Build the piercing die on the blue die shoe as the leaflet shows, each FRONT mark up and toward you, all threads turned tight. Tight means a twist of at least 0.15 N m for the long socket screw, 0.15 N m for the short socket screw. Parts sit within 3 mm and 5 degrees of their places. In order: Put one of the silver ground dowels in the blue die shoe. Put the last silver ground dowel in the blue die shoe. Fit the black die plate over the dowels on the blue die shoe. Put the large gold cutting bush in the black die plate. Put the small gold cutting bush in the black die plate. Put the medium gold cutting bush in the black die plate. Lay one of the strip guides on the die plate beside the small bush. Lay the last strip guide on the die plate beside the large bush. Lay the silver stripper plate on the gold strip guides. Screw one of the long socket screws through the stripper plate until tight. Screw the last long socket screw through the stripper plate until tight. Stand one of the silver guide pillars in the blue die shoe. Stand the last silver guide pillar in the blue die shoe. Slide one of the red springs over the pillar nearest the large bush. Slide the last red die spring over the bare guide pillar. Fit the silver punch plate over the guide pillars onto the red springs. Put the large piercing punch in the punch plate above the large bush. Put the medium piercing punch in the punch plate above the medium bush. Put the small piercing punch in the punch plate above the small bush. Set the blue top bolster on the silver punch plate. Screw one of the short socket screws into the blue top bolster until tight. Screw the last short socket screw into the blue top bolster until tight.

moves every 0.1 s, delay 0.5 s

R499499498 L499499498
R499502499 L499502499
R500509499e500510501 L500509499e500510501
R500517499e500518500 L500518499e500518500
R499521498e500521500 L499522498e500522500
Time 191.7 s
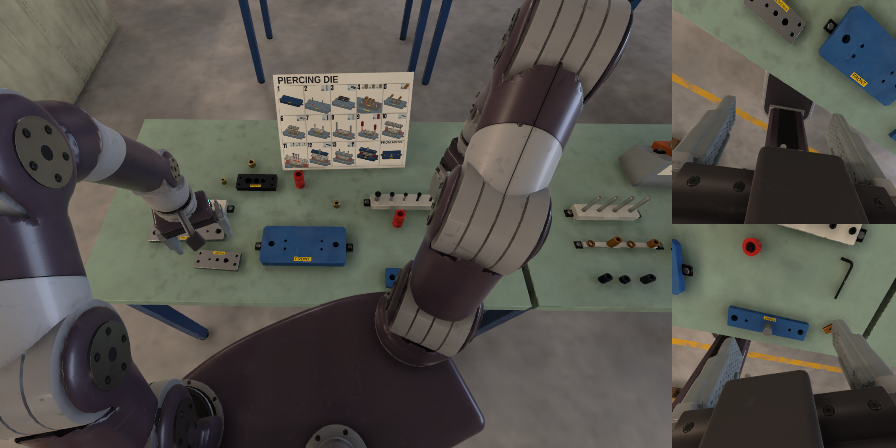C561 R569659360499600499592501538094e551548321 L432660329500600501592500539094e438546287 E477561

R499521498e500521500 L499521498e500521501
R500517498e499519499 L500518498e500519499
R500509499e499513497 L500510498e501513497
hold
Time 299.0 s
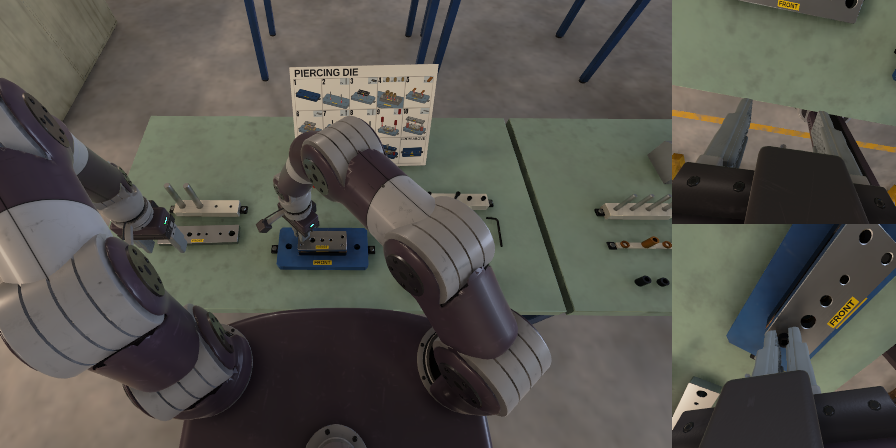C561 R480699350500600499553499415011e504584319 L406671330500600499600500501063e428554299 E499561

R502499499500511500500
hold
hold
hold
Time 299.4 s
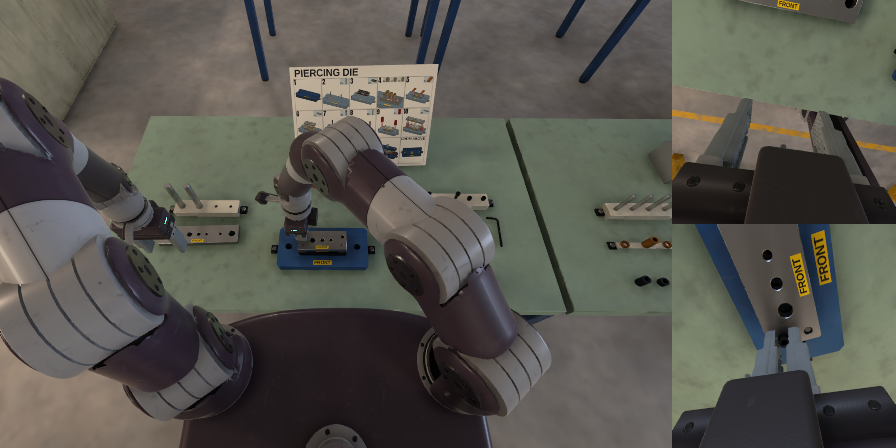C561 R480699350500600499477499403011e504584319 L406671330500600499600500501063e428554299 E499561

hold
R501499499500475500500
R501499499500450500500
R501499499500442500500
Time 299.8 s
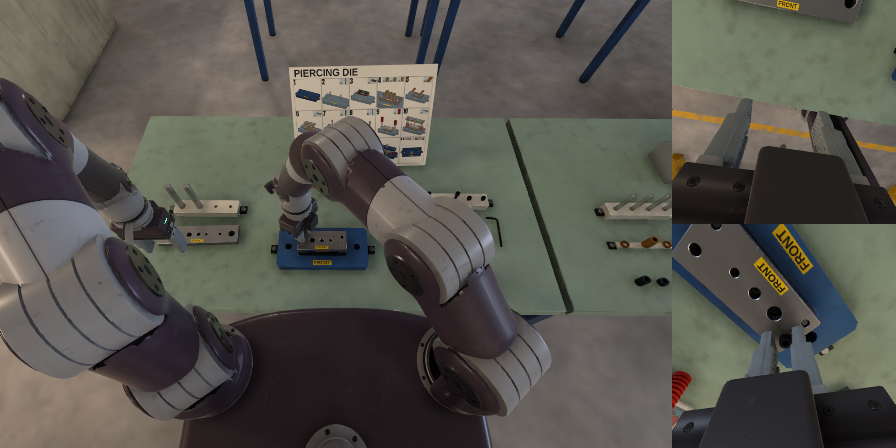C561 R480699350500600499449499414018e504584319 L406671330500600499600500501063e427554299 E499561

R501499499500442500500
R501499499500441501500
R501499499499441501500
R501499499500442500500
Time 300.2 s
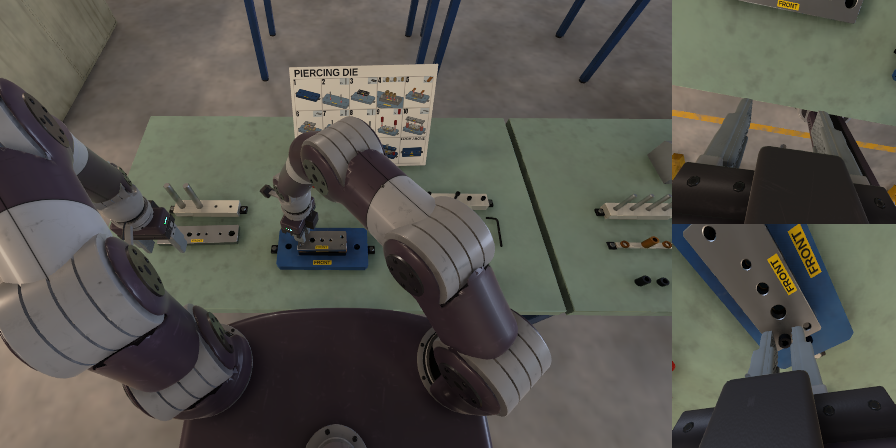C561 R480699350501600499474499404018e504584319 L406671330500600499600500501063e427554299 E499561

R501500499500442500500
R501499499500442500500
R501499499500443500500
R501499499500443500500
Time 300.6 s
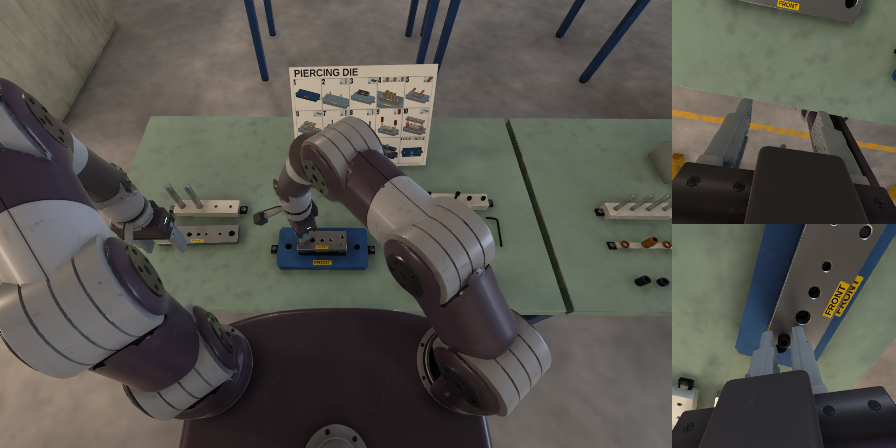C561 R480699350500600499560499420018e504584319 L406671330500600499600500501063e428554299 E499561

R501499499500441500500
R501499499500442500500
R501499499500442500500
R501499499500442500500
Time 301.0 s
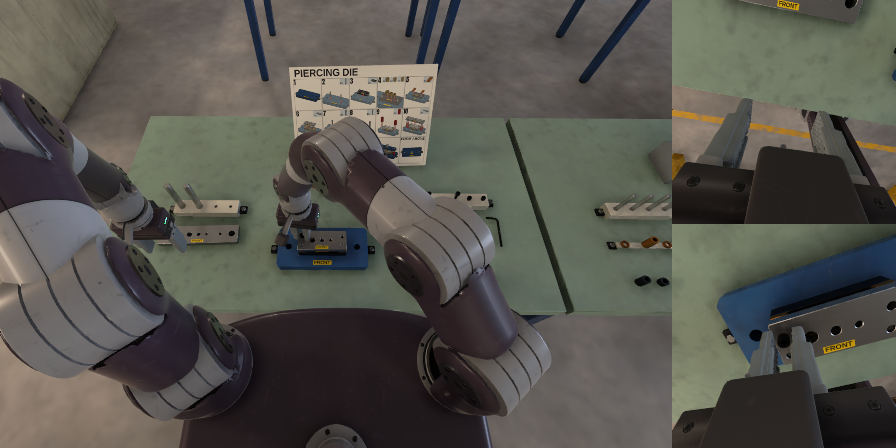C561 R480699350500600499600499496018e504584319 L406671330500600499600500501063e427554299 E499561

R501499499500441500500
R501499499500442500500
R501499499500443500500
R501499499500442500500
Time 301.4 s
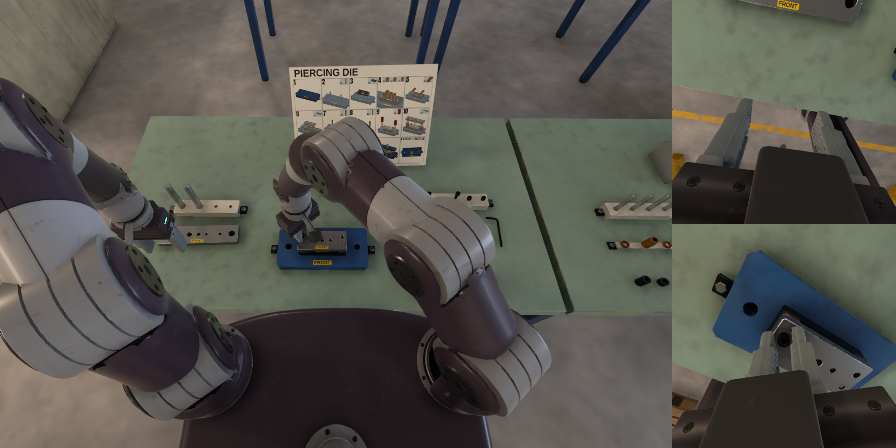C561 R480699350501600499566500575018e504584319 L406671330500600499600500501063e427554299 E499561

R501499499500441500500
R501499499500442500500
R501499499500442501500
R501499500500442501500
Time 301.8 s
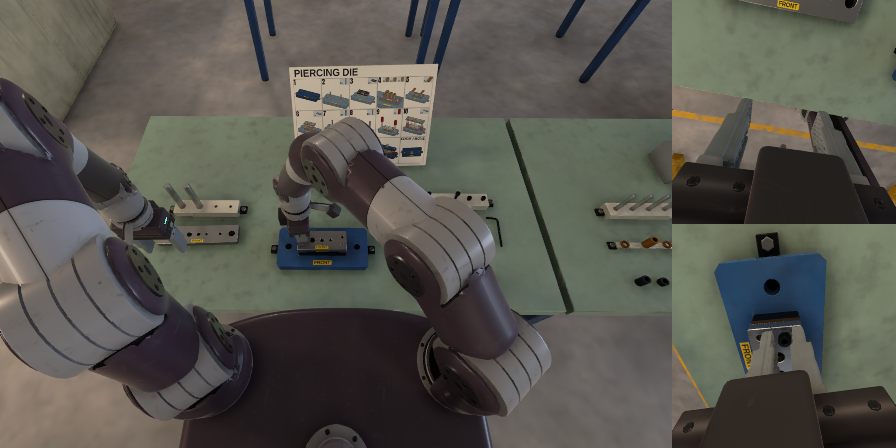C561 R480699350501600499471501596018e504584319 L406671330500600499600500501063e427554299 E499561

R501499500500447500482
R501500499500467500500
hold
R502500498500499500500
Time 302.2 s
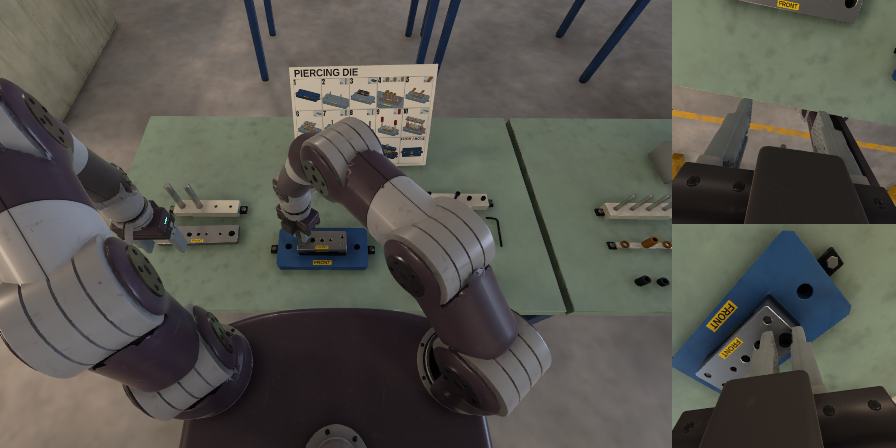C561 R480699350501600499411501546018e504584319 L406671330500600499600500501063e427554299 E499561

hold
hold
R502500498500525500500
R502500498500550500500
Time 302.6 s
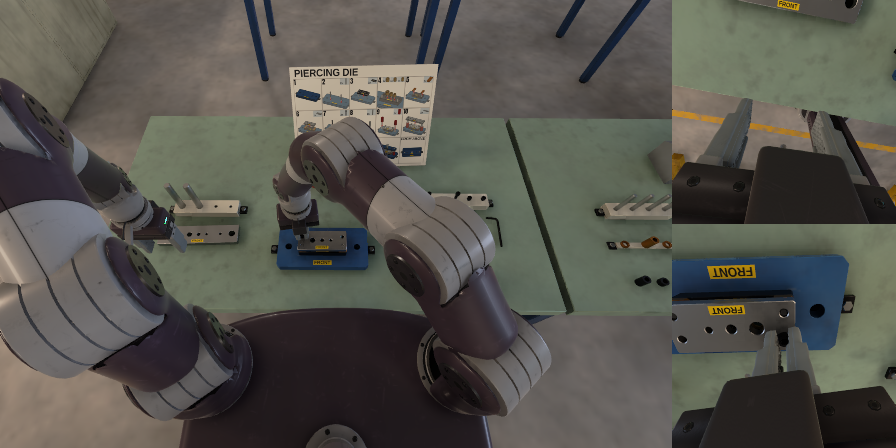C561 R480699350500600499401500485010e504584319 L406671330500600499600500501063e428555299 E499561

R501500498500558500500
R501500498500558500500
R501500498500559500500
R501500498499559500500
R501500498499559500500
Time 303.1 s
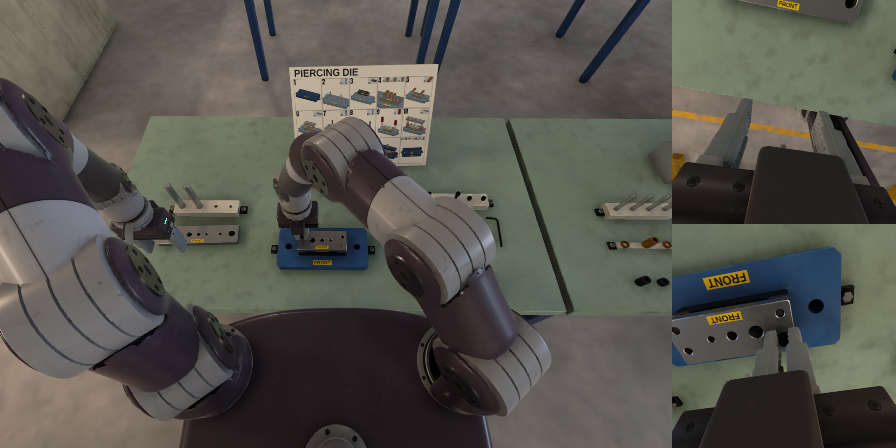C561 R480699350500600499401500511010e504584319 L406671330500600499600500501063e428554299 E499561

R501500499500558500500
R501500499500558500500
R501500499500558500500
R501500499500558500500
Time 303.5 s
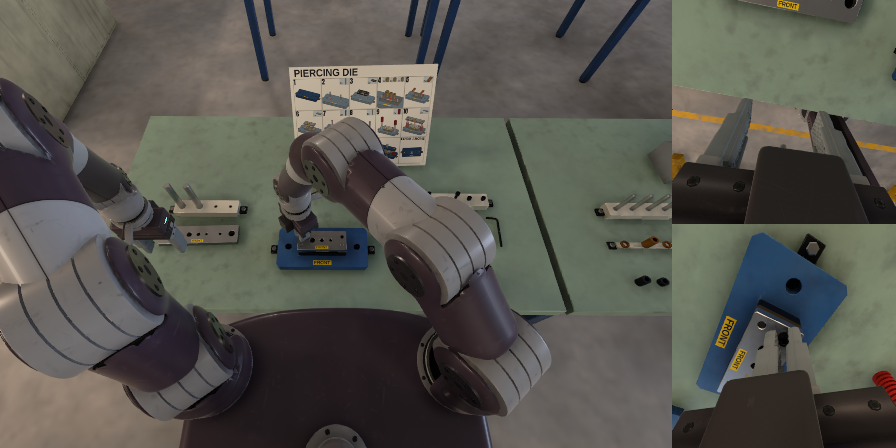C561 R480699350500600499447501585010e504584319 L406671330500600499600500501063e427554299 E499561

R501500499500558500500
R501500500500557500500
R501500500500558500500
R501500500500558500500
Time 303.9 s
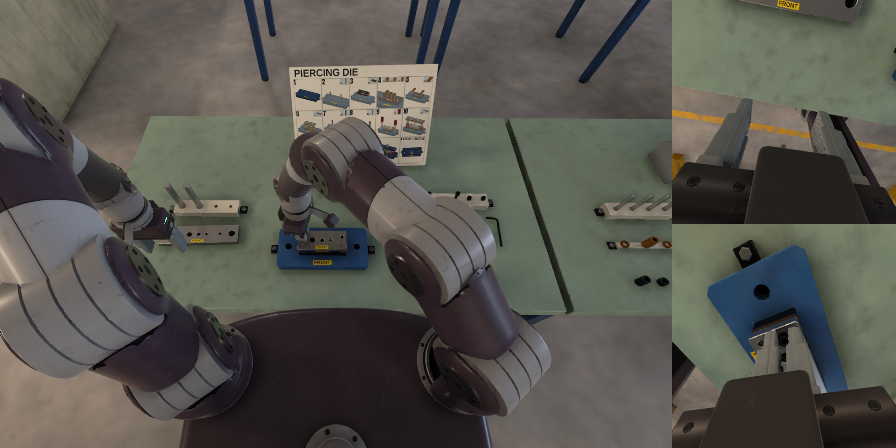C561 R480699350500600499534501594010e504584319 L406671330500600500600500501063e427555300 E499561

R501500500500558500500
R501500500500557500500
R502500500500559500500
R502500500500559500500
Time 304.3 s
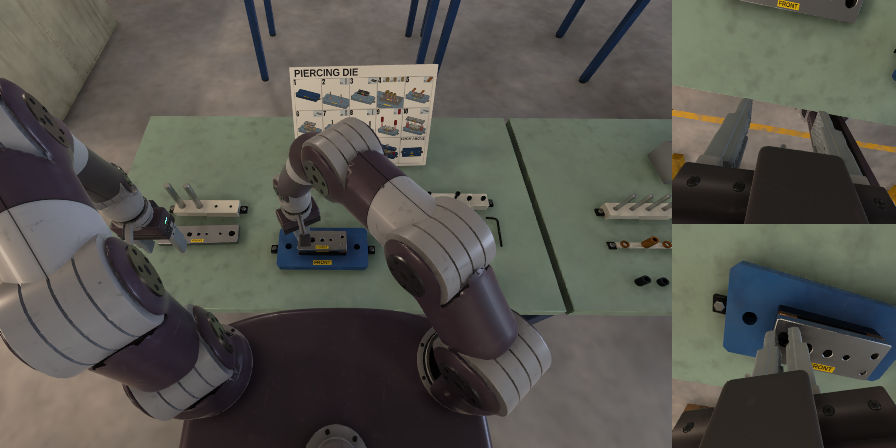C561 R480699350500600499594500533010e504584319 L406671330500600500600500501063e428555300 E499561

R502500500501558499500
R502500500501558499500
R502500499500558500500
R502500499500557500500
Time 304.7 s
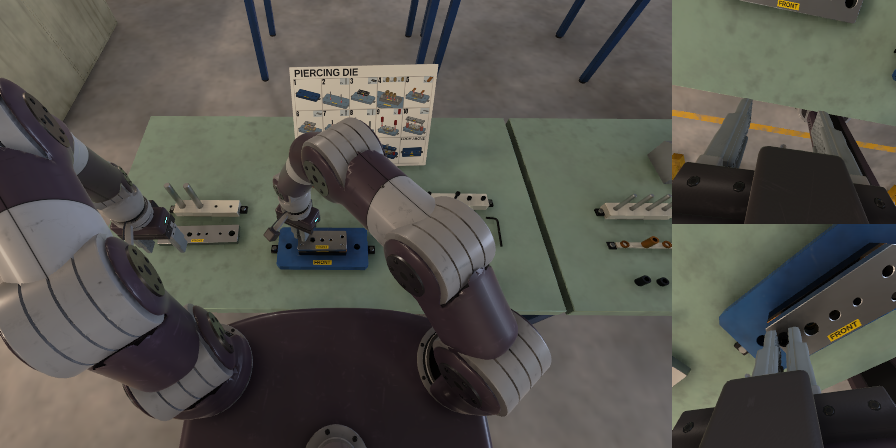C561 R480699350500600499585499447010e504585319 L406671330500600500600500501063e428555300 E499561

R502500499500554499510
R502500499500534499507
hold
R501499499501501500500
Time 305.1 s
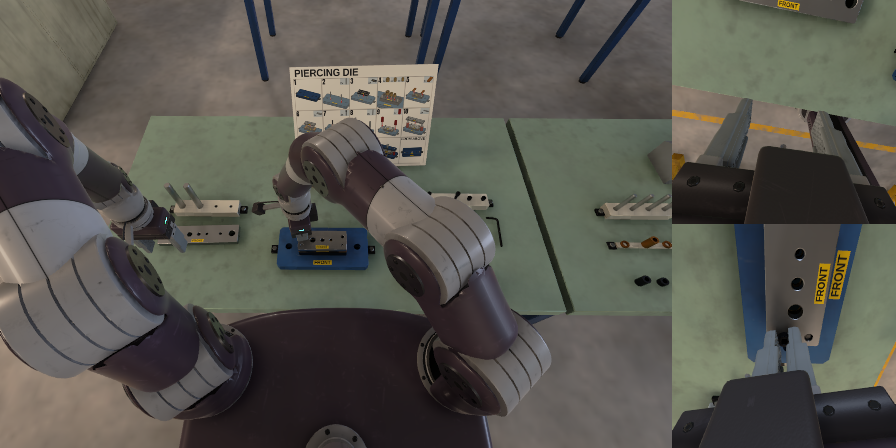C561 R480699350500600499510499401010e504585319 L407671330500600500600500501063e428554300 E499561

hold
hold
hold
R501499500500475500500
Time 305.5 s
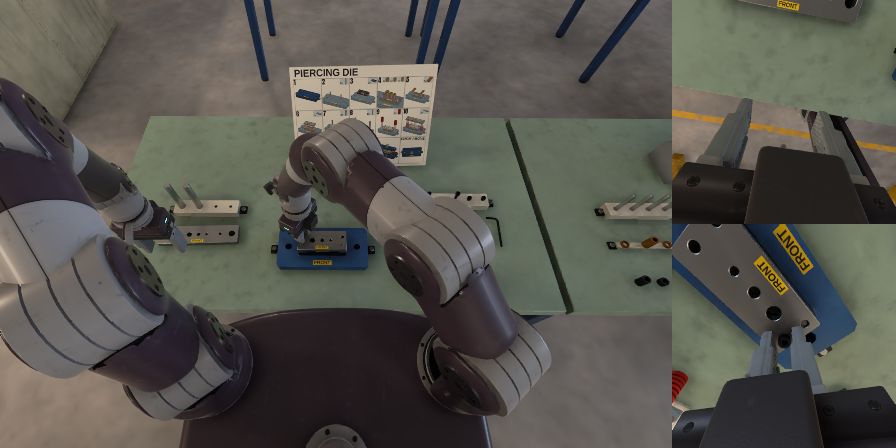C561 R480699350501600498449499414017e504585319 L406671330500600499600500501063e428554299 E499561

R501499499500450500500
R501499499500443501500
R501499499499442501500
R501499499500441500500
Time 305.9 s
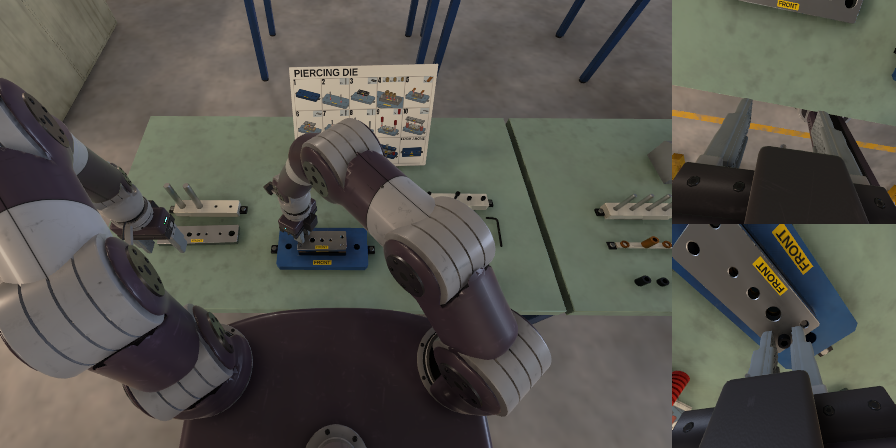C561 R480699350501600499449500414017e504585319 L406671330500600500600500501063e427554299 E499561

R501499499500442500500
R501499499500442500500
R501499499500442500500
R501499499500442500500
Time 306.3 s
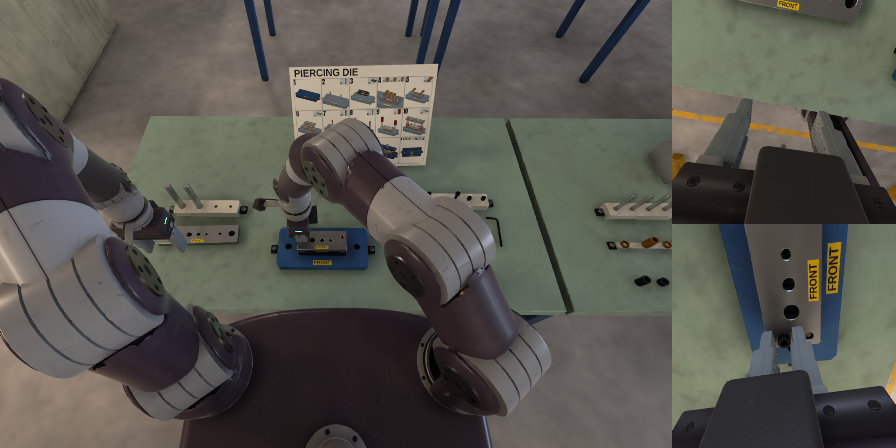C561 R480699350500600499518499402017e504585319 L406671330500600499600500501063e427554299 E499561

R501499499500442500500
R501499499499442500500
R501499499499442500500
R501499499500443501500
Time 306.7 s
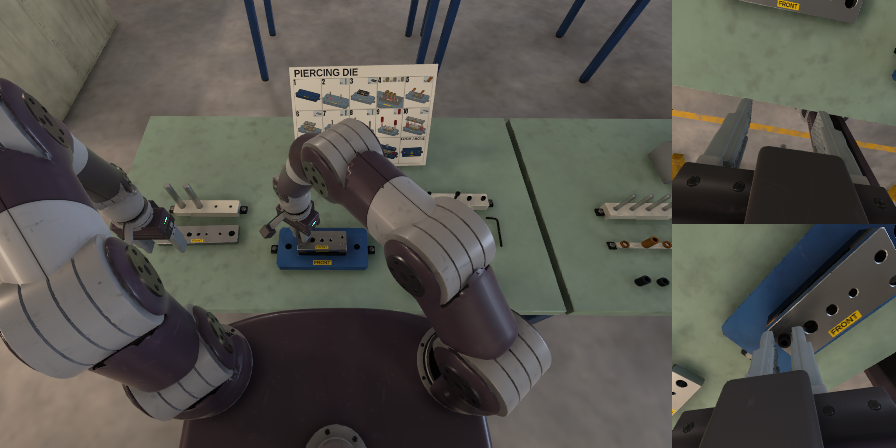C561 R480699350501600499589499453017e504585319 L406671330500600499600500501063e427554299 E499561

R501499499500442501500
R502499499500442500500
R501499499500441500500
R501499499500443500500
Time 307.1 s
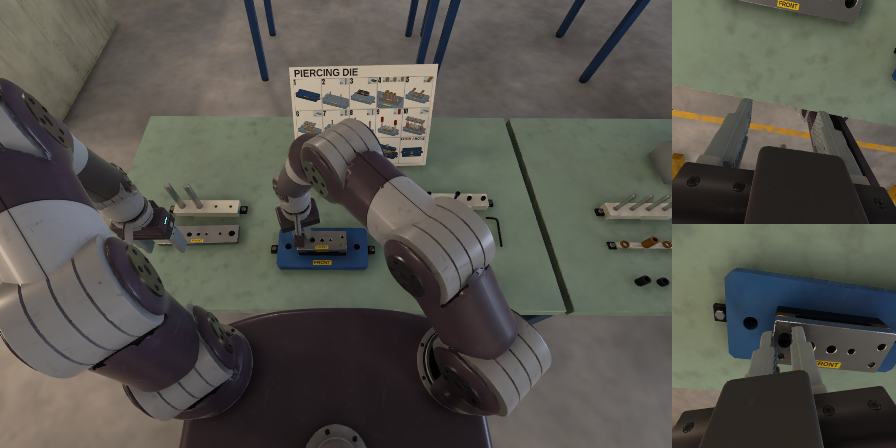C561 R480699350501600499592500540017e504585319 L406671330500600499600500501063e427554299 E499561

R501499499500442500500
R501499499500442501500
R501499499500442501500
R501499499501443500500
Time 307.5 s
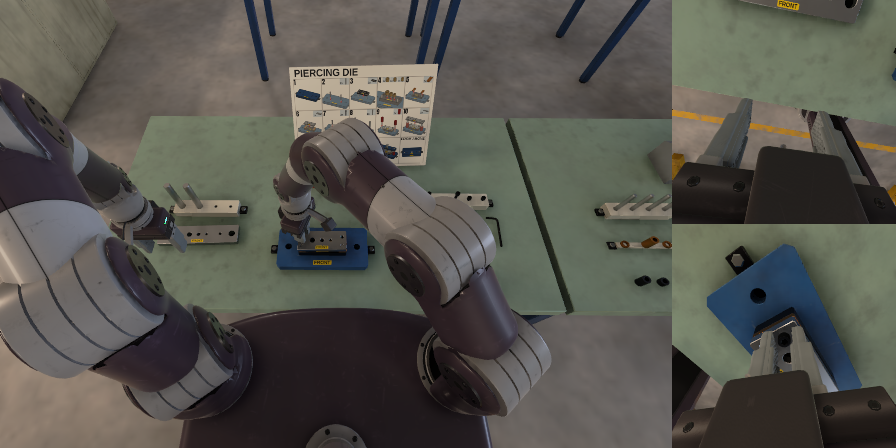C561 R480699350500600499526501597017e504585319 L406671330500600499600500501063e427554299 E499561

R501500499501443500500
R501500499500442500500
R501499499500447501482
R501499499500467501500
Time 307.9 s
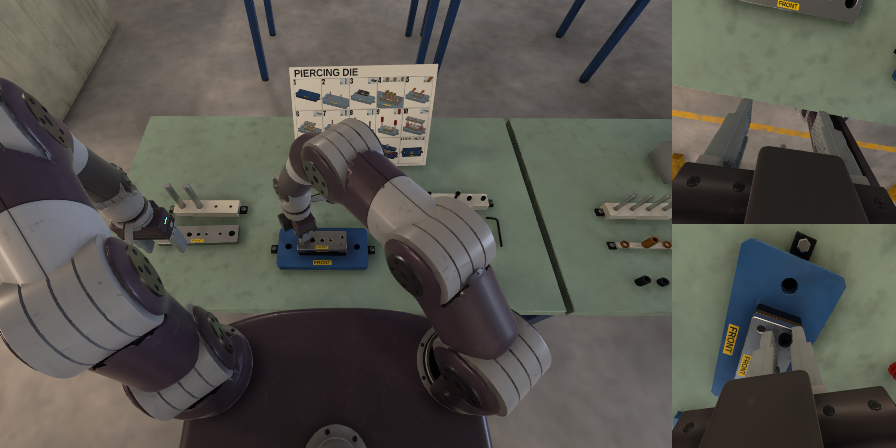C561 R480699350500600498440502580017e504585319 L406671330500600499600500501063e427554299 E499561

R501499499500489500500
hold
hold
hold
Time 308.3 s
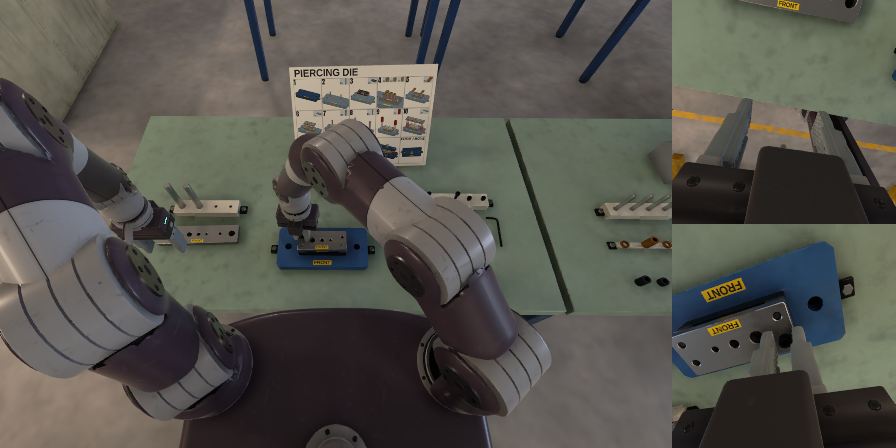C561 R480699350501600499400501504017e504585319 L406671330500600500600500501063e427554299 E499561

R501499499500525500500
R501499499500550500500
R502499499500557500500
R502499499500558500500
R502499499500558500500
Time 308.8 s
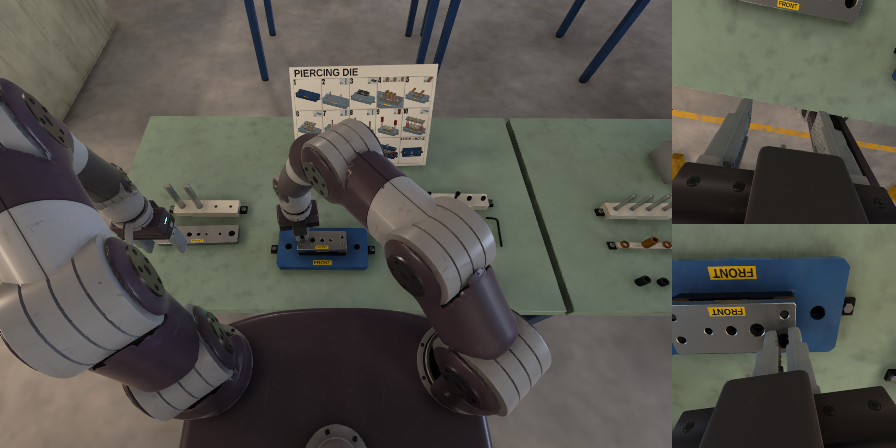C561 R480699350500600499401500485011e504585319 L406671330500600499600500501063e427554299 E499561

R502499499500558499500
R502499499500557499500
R502499499500558500500
R502499499500558500500
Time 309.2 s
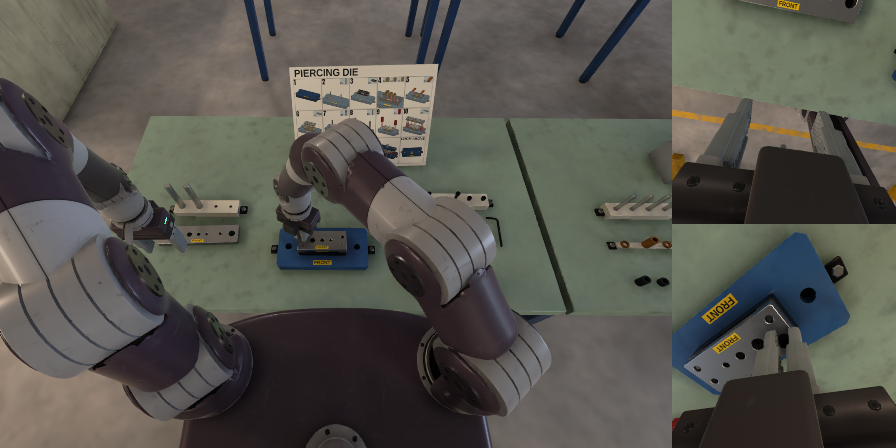C561 R480699350500600499416501554011e504585319 L406671330500600499600500501063e428554299 E499561

R502499499500558500500
R502499499500559500500
R502499499500558500500
R502499499500558500500
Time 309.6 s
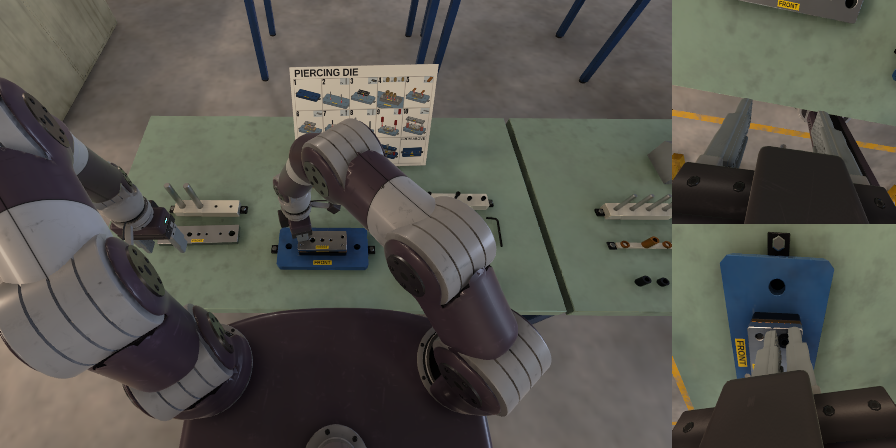C561 R480699350500600499489501599011e504585319 L406671330500600499600500501063e428554299 E499561

R502499499500558500500
R502499499500558500500
R502499499500558500500
R502499499500558500500
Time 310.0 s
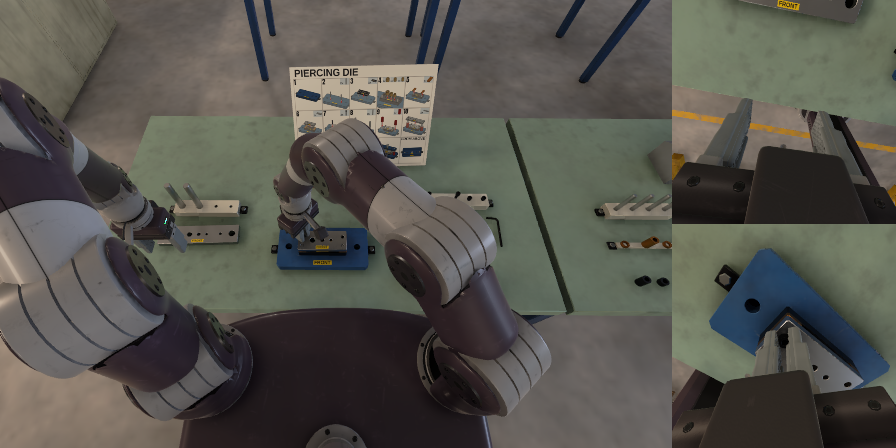C561 R480699350500600499571500570011e504585319 L406671330500600499600500501063e428554299 E499561

R501499499500558500500
R501499499500557500500
R501499499500559500500
R501499499500558500500
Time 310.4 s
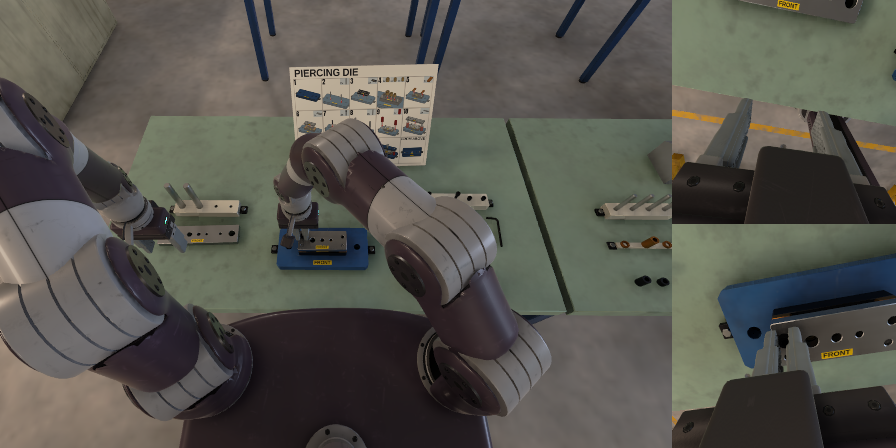C561 R480699350500600499599500488011e504585319 L406671330500600499600500501063e428554299 E499561

R501499499500558500500
R501499499500557500500
R501499499500553500510
R501499499500533500507
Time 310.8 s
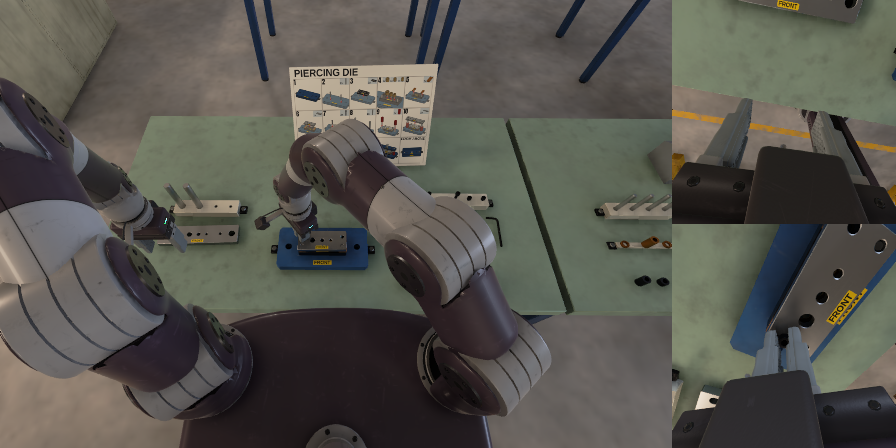C561 R480699350500600499553499415011e504585319 L406671330500600499600500501063e428554299 E499561

hold
R501499499500501500500
hold
hold
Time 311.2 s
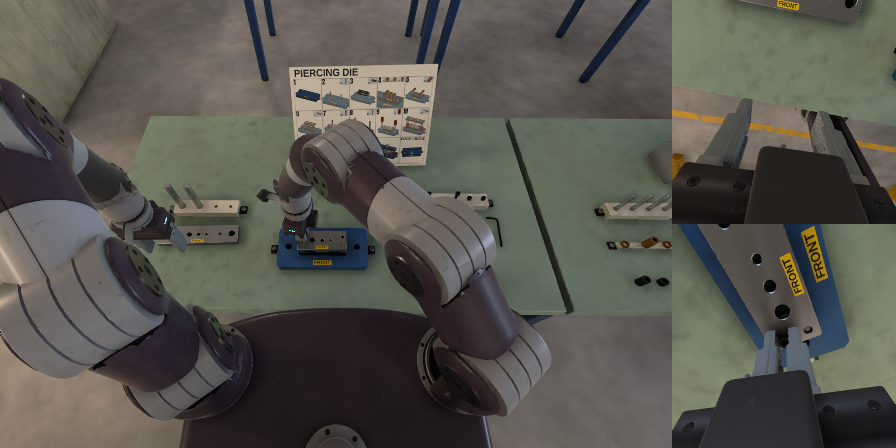C561 R480700350500600499458499409020e504585319 L406671330500600499600500501063e428554299 E499561

R501499499500475500500
R501499499500450500500
R501499499500443500500
R501499499500442501500
R501499499500442501500
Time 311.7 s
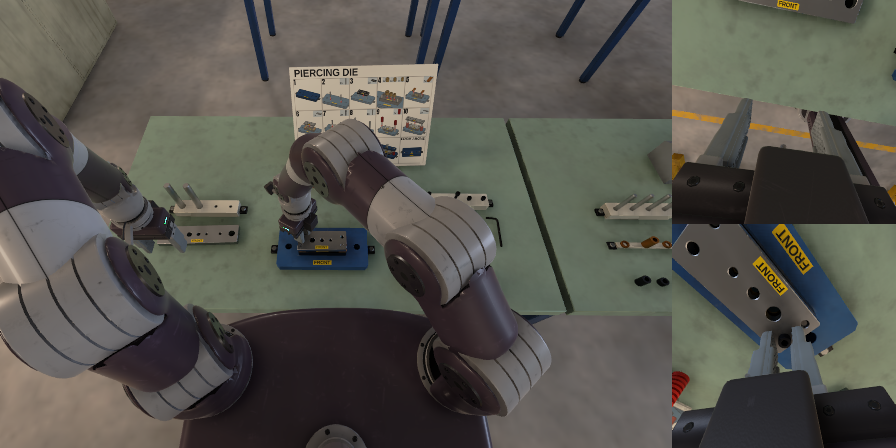C561 R480699350500600499449499414018e504585319 L406671330500600499600500501063e427554299 E499561

R501499499500442500500
R501499499500442500500
R501499499500443500500
R501499499500442500500
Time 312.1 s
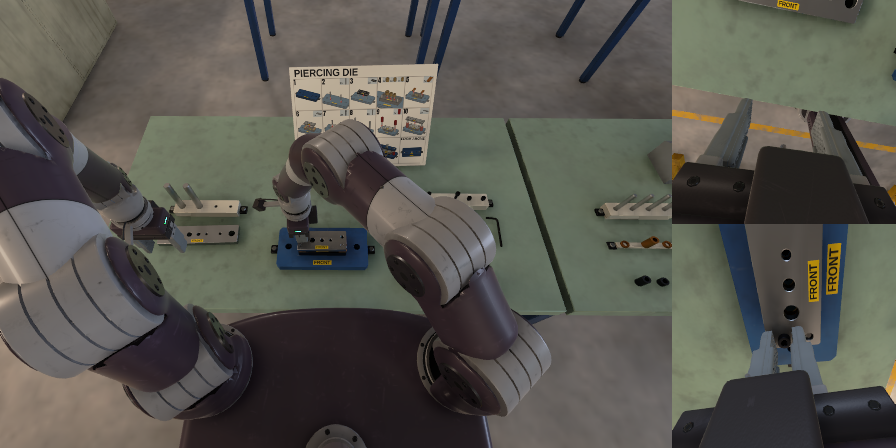C561 R480699350501600499519499402018e504585319 L406671330500600499600500501063e427554299 E499561

R501500499500442500500
R501500499500443500500
R501499499499442500500
R501499499499442500500
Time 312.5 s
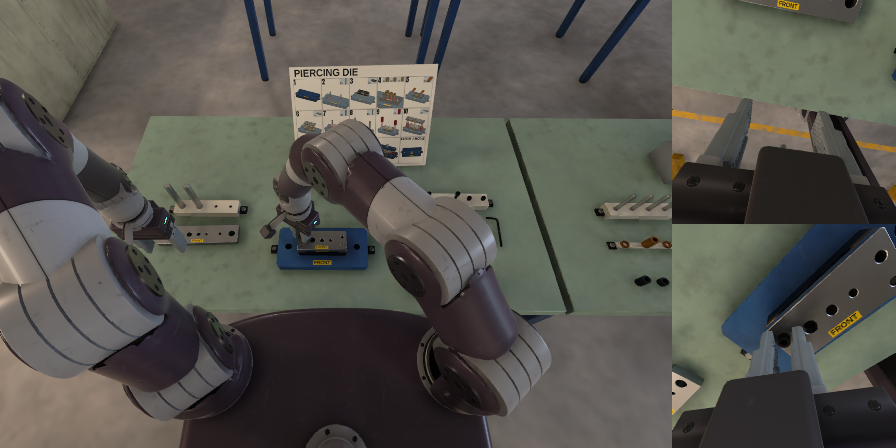C561 R480699350500600499588499453018e504585319 L406671330500600499600500501063e427554299 E499561

R501499500500442500500
R501499499500443501500
R501499499500443501500
R501499499500441500500
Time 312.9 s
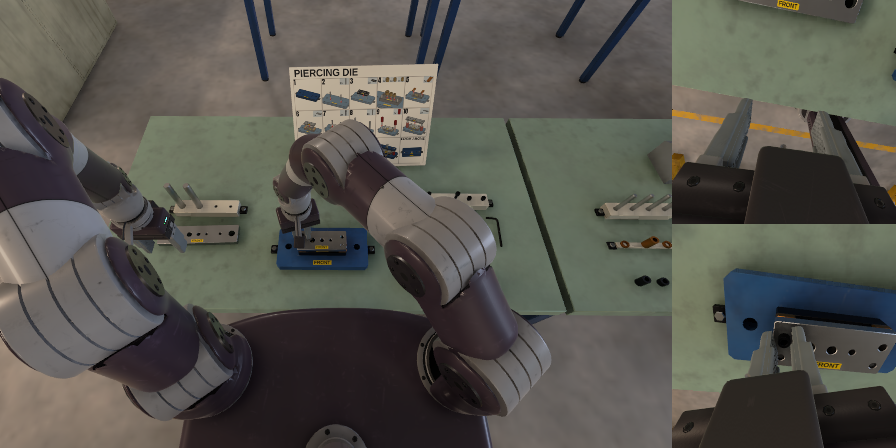C561 R480700350501600499592500540018e504585319 L406671330500600499600500501063e427554299 E499561

R501499499501441500500
R501499499500442501500
R501499499500443500500
R501499499500442500500
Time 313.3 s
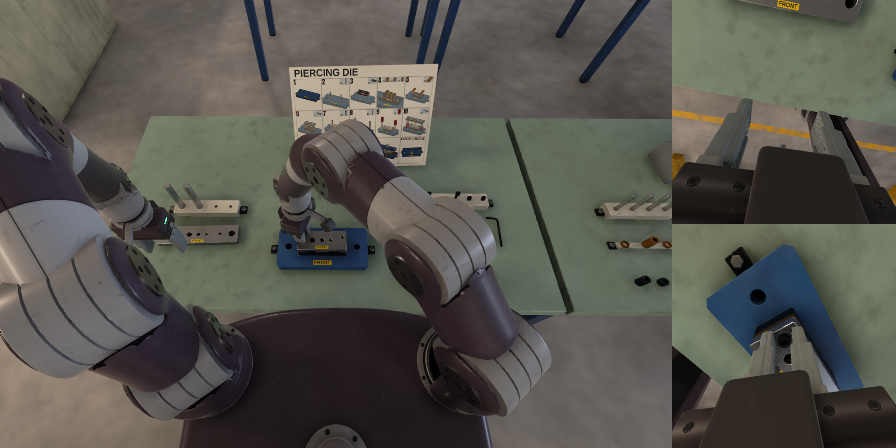C561 R480700350500600498526501596018e504585319 L406671330500600499600500501063e427554299 E499561

R501499499500442501500
R501499500500442501500
R501499499500446500482
R501499499501467500500
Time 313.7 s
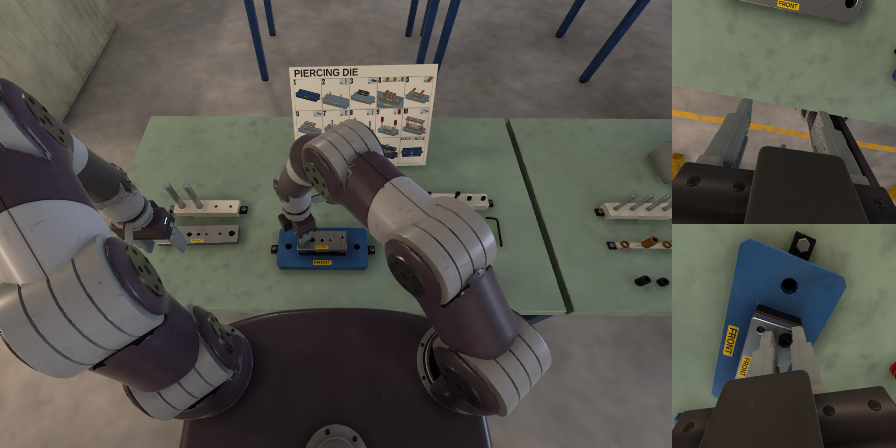C561 R480700350500600498441501580018e504585319 L406671330500600500600500501063e427554299 E499561

R501499499501489501500
hold
hold
hold
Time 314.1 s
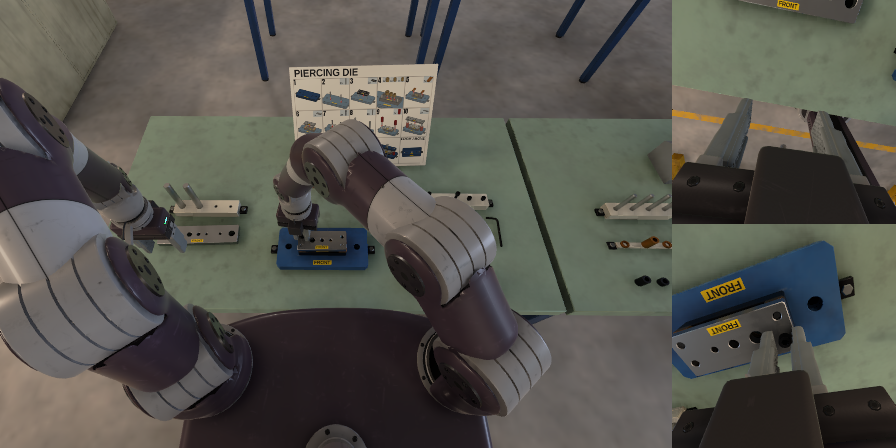C561 R480700350501600498400501504018e504585319 L406671330500600499600500501063e427554299 E499561

hold
hold
R501499499500525499500
R501499499500549499500
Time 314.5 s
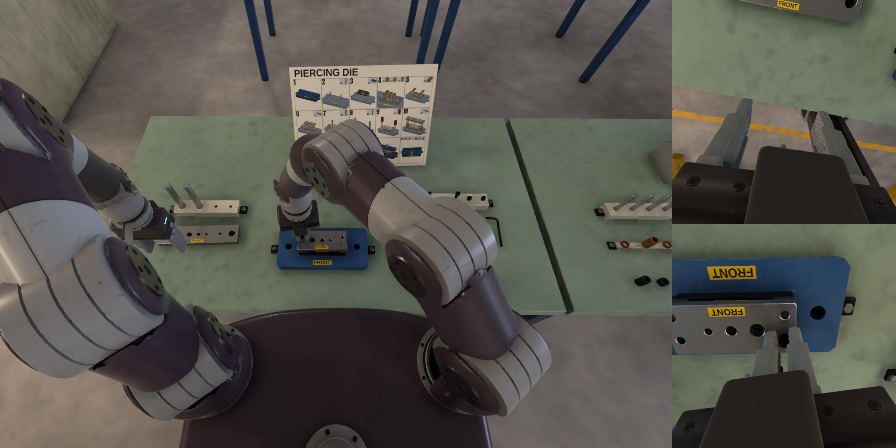C561 R480699350500600499401500485011e504585319 L406671330500600499600500501063e428554299 E499561

R501499499500556500500
R502499499500556500500
R502499499500557500500
R502499499500557500500
R502499499500556500500
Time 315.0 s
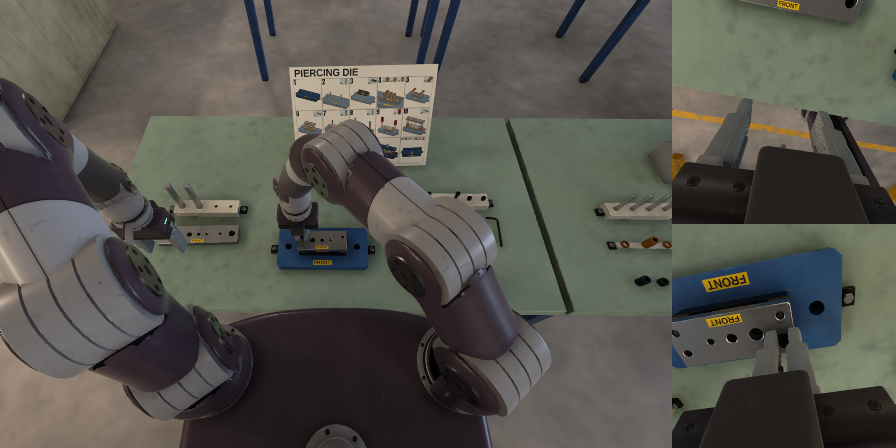C561 R480699350501600499403501522011e504585319 L406671330500600499600500501063e428554299 E499561

R502499499500556500500
R502499499500557500500
R502499499500557500500
R502499499500557499500
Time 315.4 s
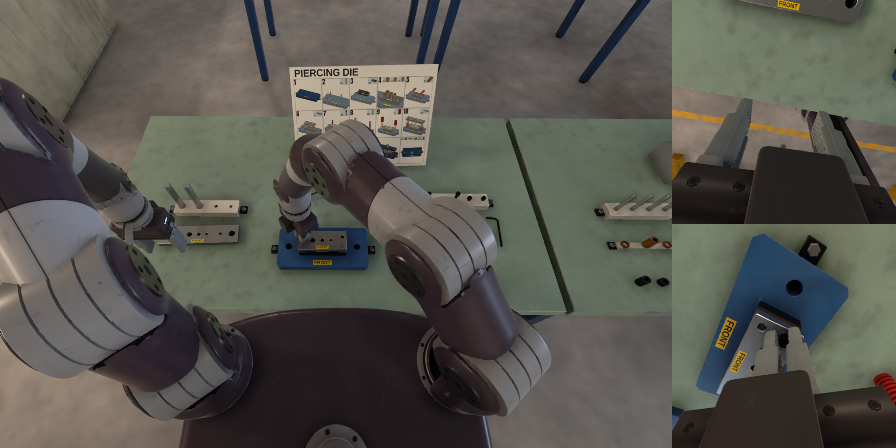C561 R480700350500600499446501584010e504585319 L406671330500600499600500501063e428554299 E499561

R502499499500557499500
R502499499500557500500
R502499499500557500500
R502499499500558500500
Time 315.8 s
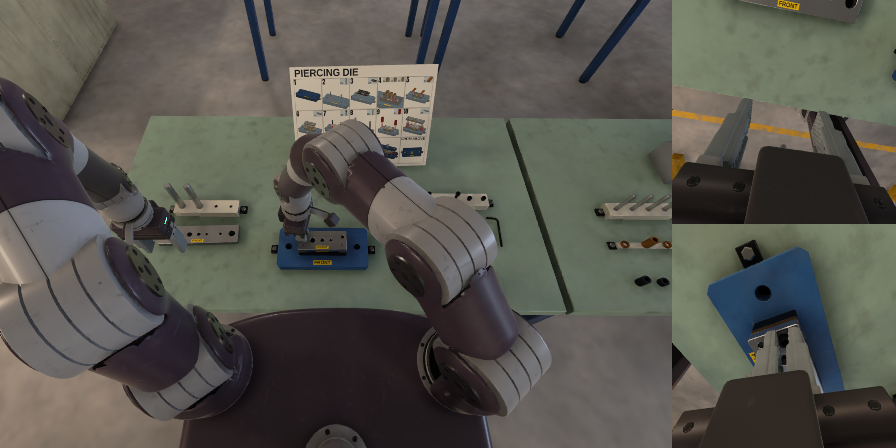C561 R480700350500600499530501595010e504585319 L406671330500600499600500501063e428554299 E499561

R502499499500557500500
R502499499500556500500
R501499499500556500500
R501499499500557500500
